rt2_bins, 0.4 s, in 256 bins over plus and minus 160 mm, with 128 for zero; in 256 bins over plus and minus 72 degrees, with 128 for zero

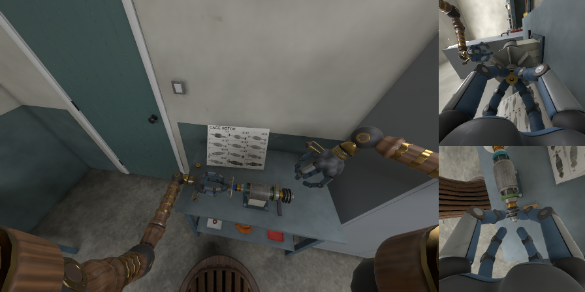R 494 -401 287, 1 42 -91, 34 -85 -40, 42, tips 0 -31 179, 30 0 179, 0 30 179, -31 0 179. L 539 -31 116, -18 -98 0, -58 10 -81, 20, tips 0 20 178, 20 0 177, 0 -20 177, -20 0 177. Base. Head 0 46. Camera 115 -4 896, 69 0 -72, 0 -100 0

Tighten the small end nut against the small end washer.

0 128 128 128 128 128 128 200 128 128 128 128 128 128 128 128 128 128 128 128 128 128 128 117 70 131 248 128 136 134 139 126 136 128 117 136 116 129 137 128 128 128 128 128
